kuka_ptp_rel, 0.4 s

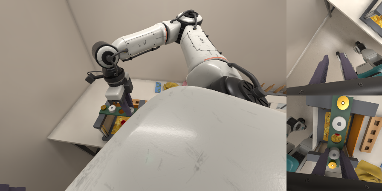R joints 114 60 -110 129 -74 91 41, 307 -253 191, -15 -8 -99, 43 -90 0, 32. L joints 111 36 -89 121 111 -92 -114, 338 109 267, 0 0 -100, -34 -94 0, 35. Torso joints 388. Base. Head -57 46. Camera 113 -67 558, 38 -58 -72, -84 -55 0

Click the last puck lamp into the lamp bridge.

R: PTP_REL {A1 1.05, A2 0.09, A3 1.03, A4 0.00, A5 1.48, A6 1.24, A7 0.10}
R: GRIP(0.0)
L: PTP_REL {A1 0.02, A2 0.21, A3 0.03, A4 0.36, A5 -0.03, A6 0.09, A7 0.15}
L: GRIP(34.6)
